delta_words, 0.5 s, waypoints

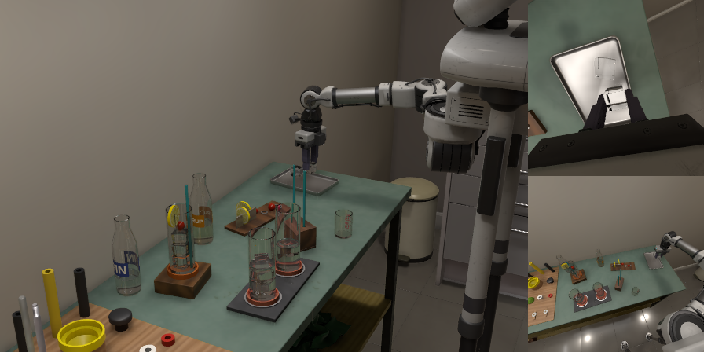R 140 797 1992, -1 100 0, 62 1 78, 33. Base. Camera 1701, 0 39 92, 100 1 0

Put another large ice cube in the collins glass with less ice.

R left 65 up 145 near 124 ccw 3 close 10 B500500500
